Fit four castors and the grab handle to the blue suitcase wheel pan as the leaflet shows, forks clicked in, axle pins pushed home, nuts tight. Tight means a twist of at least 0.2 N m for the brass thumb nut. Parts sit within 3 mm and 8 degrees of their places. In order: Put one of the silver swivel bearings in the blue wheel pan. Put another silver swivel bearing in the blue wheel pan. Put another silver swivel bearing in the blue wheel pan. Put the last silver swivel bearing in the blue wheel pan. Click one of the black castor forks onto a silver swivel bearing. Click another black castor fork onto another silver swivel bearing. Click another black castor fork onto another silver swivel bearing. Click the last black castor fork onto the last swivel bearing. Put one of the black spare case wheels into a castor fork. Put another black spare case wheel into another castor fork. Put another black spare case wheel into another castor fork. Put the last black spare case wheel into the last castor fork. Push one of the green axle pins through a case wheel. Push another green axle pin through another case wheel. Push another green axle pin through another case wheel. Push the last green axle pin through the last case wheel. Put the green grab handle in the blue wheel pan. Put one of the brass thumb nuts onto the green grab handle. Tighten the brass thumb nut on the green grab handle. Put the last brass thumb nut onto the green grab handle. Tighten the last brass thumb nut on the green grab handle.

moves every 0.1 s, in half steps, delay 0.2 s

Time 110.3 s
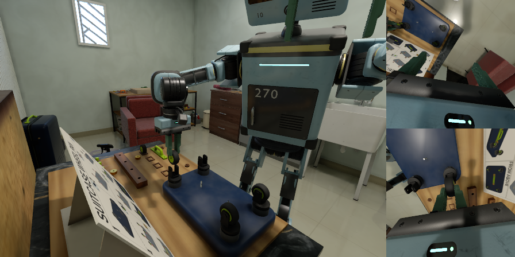C518 R488570389500600500421500438019e471517465 L563486342501600500583500444110e632464340

R500512500
R500516500
R500516500
R500522500
R500528500e502504500
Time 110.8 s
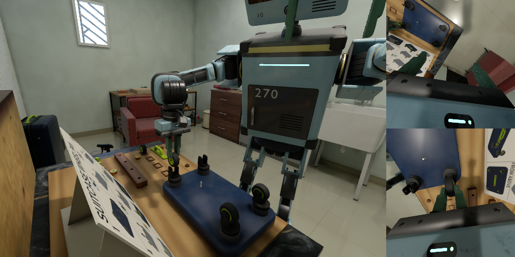C518 R488573389500600500422500438019e471518465 L563486342501600500583500444110e632464340

R500530500
R500526500
R500522500
R500512498
R500506500
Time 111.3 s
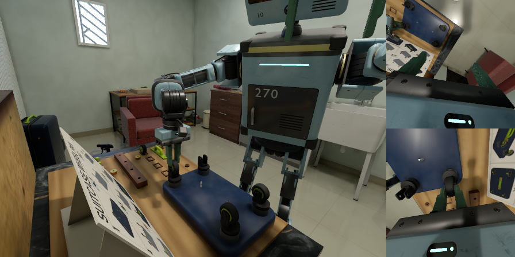C518 R488580389500600500422500438019e472520465 L563486342501600500583500444110e632464340

hold
hold
R500500500500500500515
hold
hold
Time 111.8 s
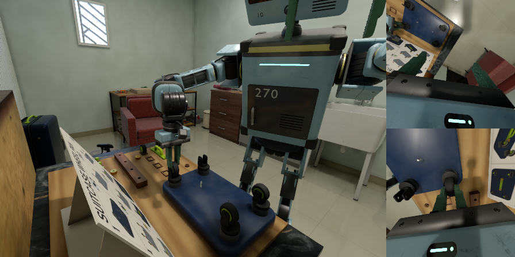C518 R488581389500600500422500437026e472520465 L563486342501600500583500444110e632464340

hold
R500498500
R500484502
R497472508
R480474530
R464484555
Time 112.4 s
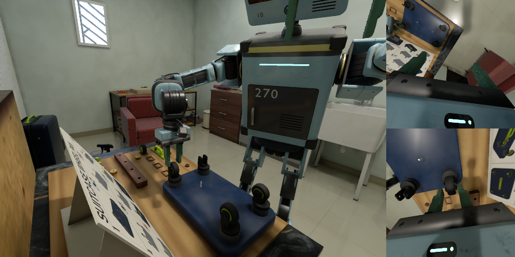C518 R488578390500600500422500437034e471519466 L563486342501600500583500444110e632464340

R450498580
R441508595
R439514601502502500500
R437516601
R437518599
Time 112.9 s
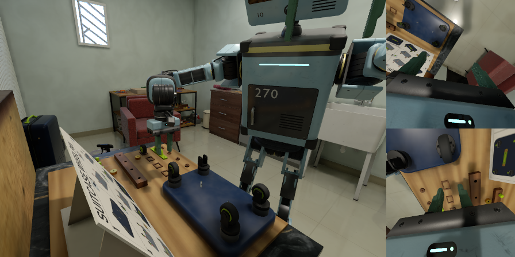C518 R474577411500600500422500438034e468515488 L563486342501600500583500444110e632464340

R437518599
R439518601500502500500
R439518599
R437518599
R437518599
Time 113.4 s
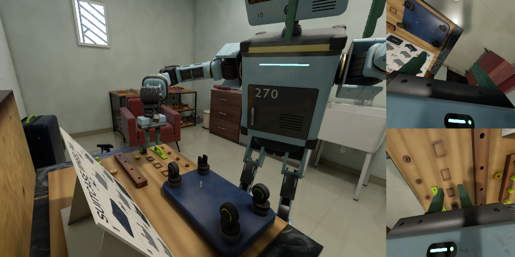C518 R457582439500600500421500439034e471508512 L563486342500600500583500444110e632464340

R439518599
R443518593500502500500
R457522569
R473524544
R486522521
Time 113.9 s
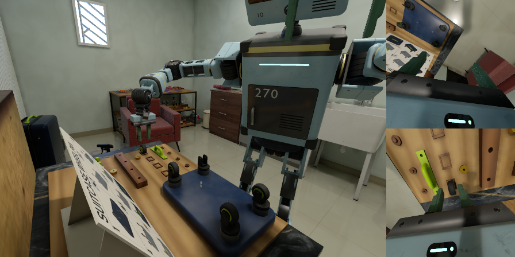C518 R442588463501600500420501440034e475501525 L563486342500600500583500444110e632464340

R496516506
R500510500
hold
hold
hold
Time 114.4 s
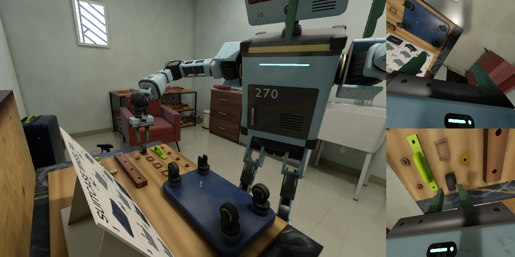C518 R440592466501600500420501440034e475501525 L563486342501600500583500444110e632464340

R500514498500498500500
R500526500
R500530500
R500526500
R500518500
R500508500
